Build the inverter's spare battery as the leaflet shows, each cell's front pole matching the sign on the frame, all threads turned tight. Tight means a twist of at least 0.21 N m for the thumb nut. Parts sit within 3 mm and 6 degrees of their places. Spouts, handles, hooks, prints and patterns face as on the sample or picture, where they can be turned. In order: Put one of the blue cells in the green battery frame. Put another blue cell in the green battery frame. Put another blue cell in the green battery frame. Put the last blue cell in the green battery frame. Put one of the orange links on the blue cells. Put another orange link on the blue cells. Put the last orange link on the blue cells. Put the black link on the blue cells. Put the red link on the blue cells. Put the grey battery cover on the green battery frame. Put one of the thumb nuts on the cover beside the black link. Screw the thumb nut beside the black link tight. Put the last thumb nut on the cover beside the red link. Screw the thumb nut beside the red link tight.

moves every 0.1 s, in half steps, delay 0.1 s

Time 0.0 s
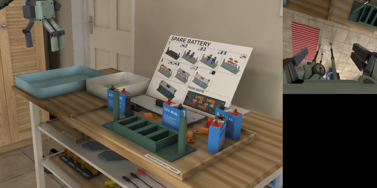C518 R424542507505600501584496445120e350528538

hold
R500494500
R500480500e500482500
R500464500e500464500
R500454500e500456500
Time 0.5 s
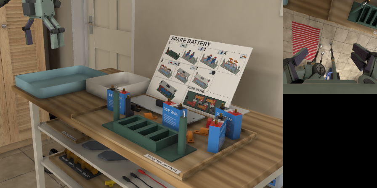C518 R424538507505600501584496445120e350524538

R500454500e501456498
R500460500e500458500
R500474500e498468503
hold
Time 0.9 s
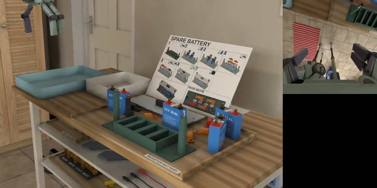C518 R423530507505600501584496445120e350517538

hold
R500500500
hold
hold
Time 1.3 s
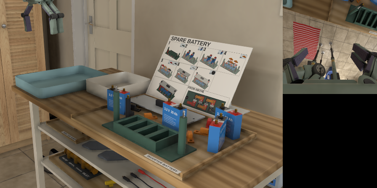C518 R424529507505600501584496445120e350515538

B501499498
B504495488
B509488473
B513481457
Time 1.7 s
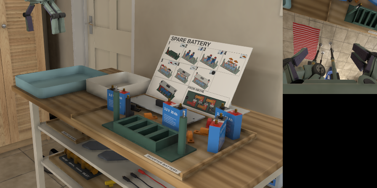C518 R427529506506600501582496443120e352515538

B517475447
B519471438
B520470434
B521470432
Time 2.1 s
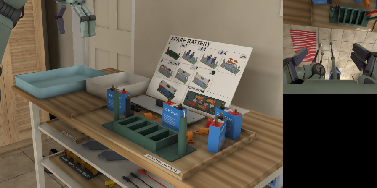C518 R455529493505600500572496430120e383515537

B519472437
B517475445
B513480456
B509487471
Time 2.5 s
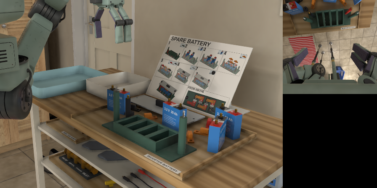C518 R482529473505600499558497418120e421515530

B504495487
hold
hold
hold
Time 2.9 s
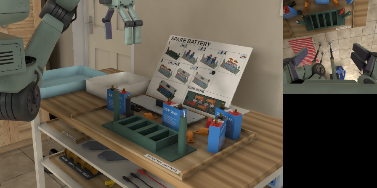C518 R486529469505600499555496416120e432515526

hold
hold
hold
R512510511501488498460
R524520522503476495460
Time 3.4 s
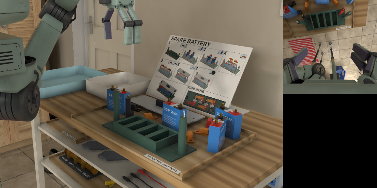C518 R487529469505600499556496417120e431515527

R531524529506468495460
R534526531506464495500
R534526531507464493500
R535528534509464494460
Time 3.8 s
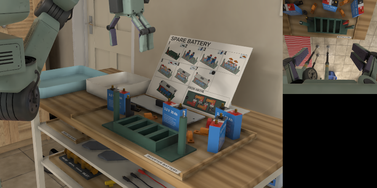C518 R494535476508600505574497433116e428514526

R536528532509464494460e497492493
R536528532509464494460e507498497
R536526532508464496460e516500499
R535526534508464496460e520502499
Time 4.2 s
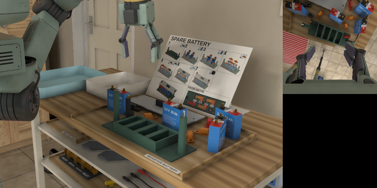C518 R501541483509599514590498456082e427512525

R534528531510464497500e523504499
R534528531510464497500e528504498
R534528531510464500500e529504496
R533528533510464500500e532504496
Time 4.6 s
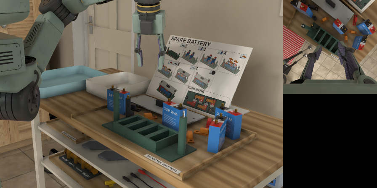C518 R509547490506597522598498482047e433513525

R533528533510464500500e532506496
R534530531510464500500e533506494
R536532532510464500500e537506492
R534532531509466501500e536506491
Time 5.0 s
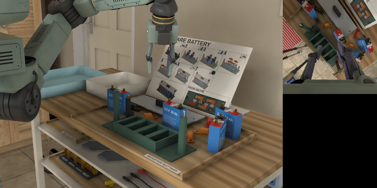C518 R516554497498595530600499510047e440514523

R531534532509464501500e537506489
R533536533509464501500
R534540531508464503500
R533544530508466503500
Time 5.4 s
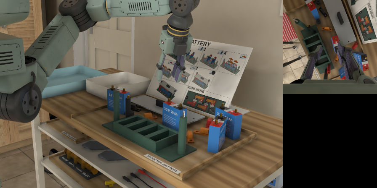C518 R524561504487593534593500536047e449515521

R528546527508470503500
R524548522506476502500
R515546513503484502500
R508542506502492501500
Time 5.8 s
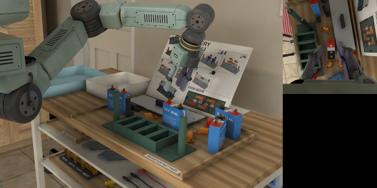C518 R529572509477591534584500555047e458519519

R503528502
hold
R500502500
R500500500
hold
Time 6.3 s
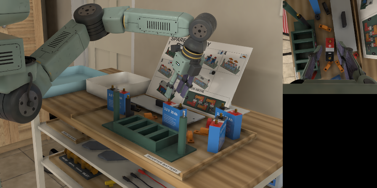C518 R530577510476591534582500557047e460522520

hold
R500520497501500498500
R500542497
R501554498
R501550498500500500492
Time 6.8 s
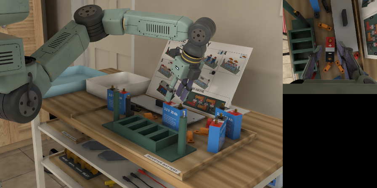C518 R530582510477591535582500557047e460525521

R501544498
R500528500
R500514500
R500504500
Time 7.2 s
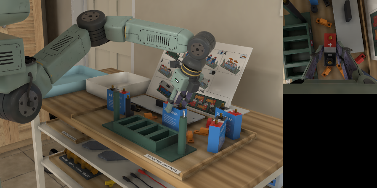C518 R530590509476591535582500557039e461527522

hold
R500500500500500500481
hold
hold
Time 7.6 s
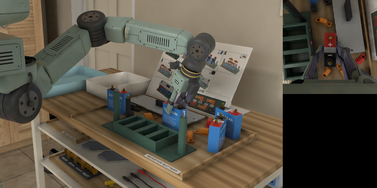C518 R530591509477591535582500557035e461528522

hold
hold
hold
hold
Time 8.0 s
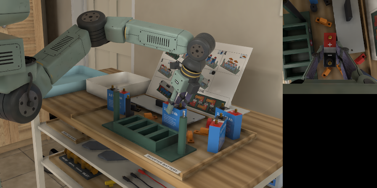C518 R530591510477591535582500557032e461528522

hold
R498474499500504500500
R497448493500508500500
R494440484500518500500
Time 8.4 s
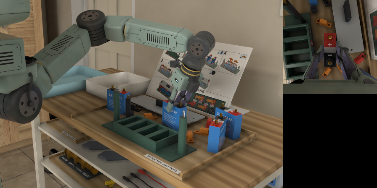C518 R530588509477591535583500555032e461527522

R492448477500528500500
R489462473500534500500e481486503
R489470470500536500500e482490505
R487476469500538500500
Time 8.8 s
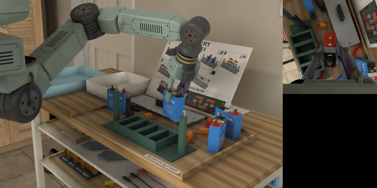C518 R528578504486591539593499536032e457522521

R489480470500538500500e486504510
R490482469500538500500e493522517
R489484470500536500500e492518514
R487486469502538501500
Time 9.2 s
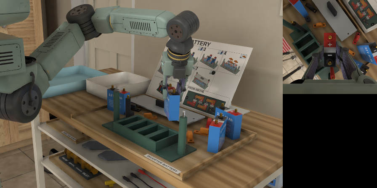C518 R526574498498591541600499508032e454523524

R489486468502538501500
R489488468499538502500
R487490469499536502500
R489492470500536500500
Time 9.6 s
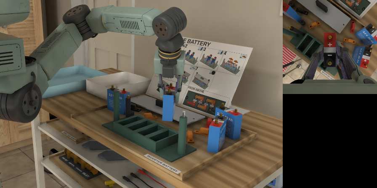C518 R523572491509591541598500479032e451523525

R490492469500538500500
R489494468500538500500
R487496469500536500500
R487500469500538500500
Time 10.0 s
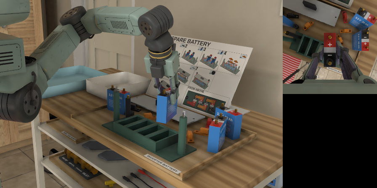C518 R521571484520591537588500452032e448525527

R489506470500536500500
R489514473500532500500
R492520477500526500500
R494528484500518500500e505526511
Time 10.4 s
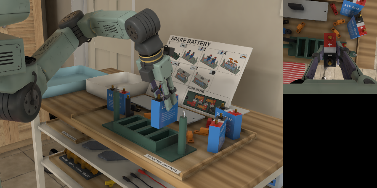C518 R519574478529591530573500431032e446528530

R496532492
R498522496499504502500
R500508500
R500500500500500500500
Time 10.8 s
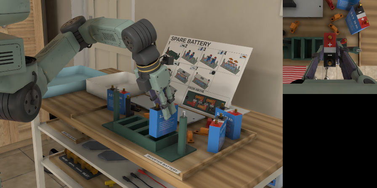C518 R518580476531591528568500426032e446533532

hold
R498496499
hold
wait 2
R498502499
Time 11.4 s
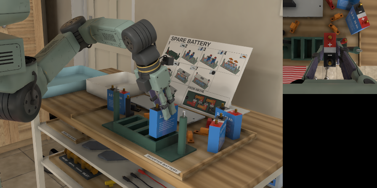C518 R518580476531591528568500427032e446533532

R498508499
R497516500
R497524500
R500528500
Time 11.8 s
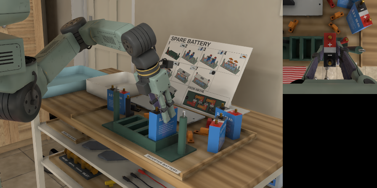C518 R518583476531591528568500426032e446534532

R500526500
R498520499500502500500
R498510499
R498504499
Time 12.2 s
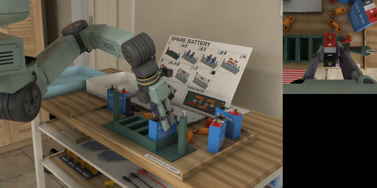C518 R518589476531591528567500426032e447536533

hold
hold
R500500500500500500510
R500500500500500500506
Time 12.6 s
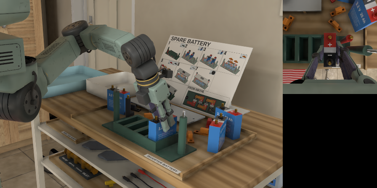C518 R518589476531591528567500426032e447536533

hold
hold
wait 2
R500468500
R499436502
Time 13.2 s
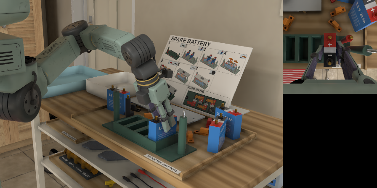C518 R518589476531591528567500426038e447536533

R494432508500504500500
R489444519500512500508
R481458538500522500500
R472466554500530500500e431540532
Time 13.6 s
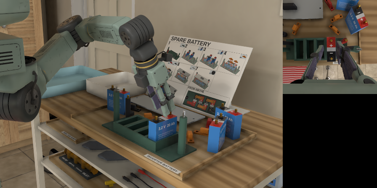C518 R517576478532591527564500423038e442533533

R466474562500534500500e422556535
R467480565502536501500e416552529
R466484566502538501500e401536519
R465488564500536500500e408532509
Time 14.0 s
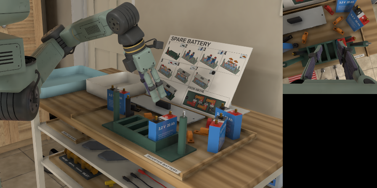C518 R510570491538591518543500410046e425543540

R463490567500536500500
R464492565502538501500
R465494564502538501500
R464496565500538503500
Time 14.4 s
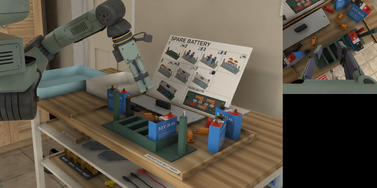C518 R502568505541591507517500401046e408553542

R463496567500538503500e449528493
R466498566502538501500e448516491
R465498564502536501500e455512491
R465500564500536500500e459502489
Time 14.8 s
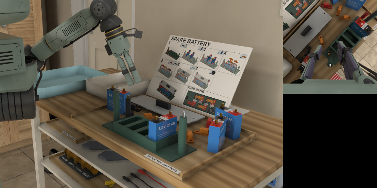C518 R494567520541591495488500401046e396561541

R464502565500538500500e462496488
R465504564502538501500e466490489
R465508564502536501500e468478487
R464512565502536501500e470470487
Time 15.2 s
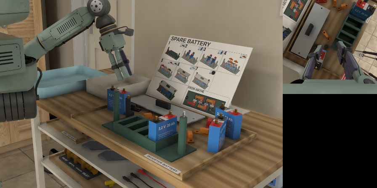C518 R487567534538591484461500408046e388561539

R467518558503532500500e478478490
R474528548503528500500e486484492
R484534530500518500500e486488492
R492534514500508500500e491500496
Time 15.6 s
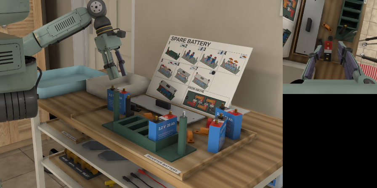C518 R480571546533591476440500420046e383556537

R497524505
R500510500
hold
hold
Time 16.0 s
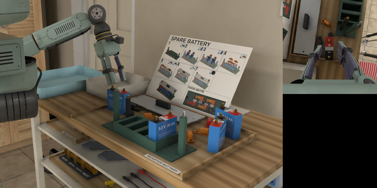C518 R479576548532591474437500423046e381557536

hold
R502522501
R503544502502502501500
R502554501
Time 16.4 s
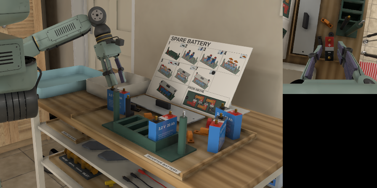C518 R479579548532591475437500422046e381558536

R500552500500500500492
R500542500
R500528500
R501516498
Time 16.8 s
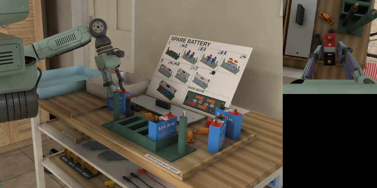C518 R479590548531591474436500423046e380564536

hold
hold
R499498502500500500481
hold
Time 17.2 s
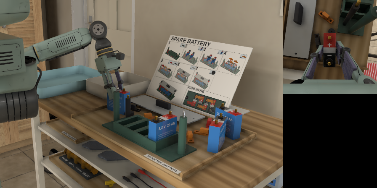C518 R479591548531591475436500423037e380565536

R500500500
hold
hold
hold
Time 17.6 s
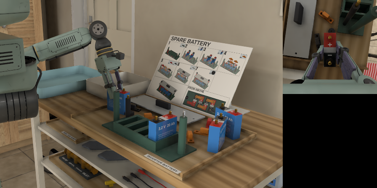C518 R479591548531591474436500423032e380565536

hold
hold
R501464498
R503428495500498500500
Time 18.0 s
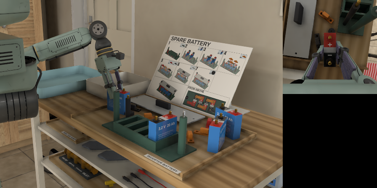C518 R479590548531591474436500423032e380565536

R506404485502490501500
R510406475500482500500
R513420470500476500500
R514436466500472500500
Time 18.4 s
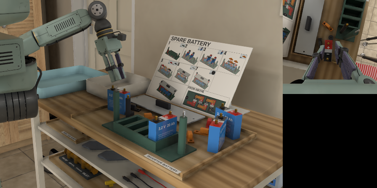C518 R481570545533592478444501417028e382554536

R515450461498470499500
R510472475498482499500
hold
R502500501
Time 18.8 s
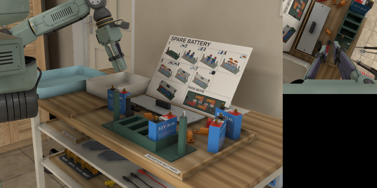C518 R483562538537592484458501409020e381545533

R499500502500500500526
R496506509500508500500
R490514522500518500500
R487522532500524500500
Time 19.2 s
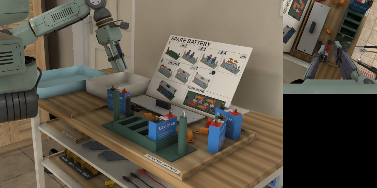C518 R483563540536592482454500411030e381546534

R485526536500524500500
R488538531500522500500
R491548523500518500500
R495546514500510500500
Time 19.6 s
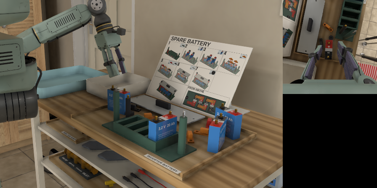C518 R480570547533591476440500420046e383552536

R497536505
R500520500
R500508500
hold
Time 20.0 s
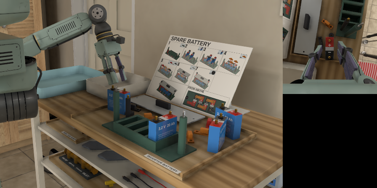C518 R479576548532591475438500422046e382557536

hold
hold
R500522500
R502542501
R502552501499500502500
